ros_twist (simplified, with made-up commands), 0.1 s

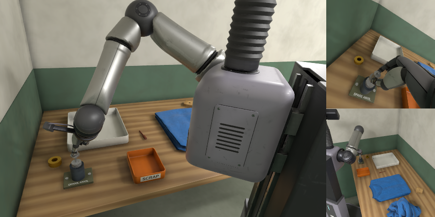R 472 -4 118, 31 16 -94, 45 -89 0, 7, tips 13 26 104, 13 53 106, 6 37 54, -8 36 48. Base. Camera 68 414 526, 27 -86 -43, -94 -33 7

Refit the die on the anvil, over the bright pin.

twist: {linear: {x: 0.002, y: 0.002, z: -0.053}, angular: {x: 0.00, y: 0.00, z: 0.00}}
gripper: {position: 0.000}
thumb: {thumb_x: 0.000, thumb_y: 0.000, thumb_z: 0.000}
index: {index_x: 0.000, index_y: 0.000, index_z: 0.000}
middle: {middle_x: 0.000, middle_y: 0.000, middle_z: 0.000}
ring: {ring_x: 0.000, ring_y: 0.000, ring_z: 0.000}
cmd_vel: {linear: {x: 0.000, y: 0.000}, angular: {z: 0.00}}
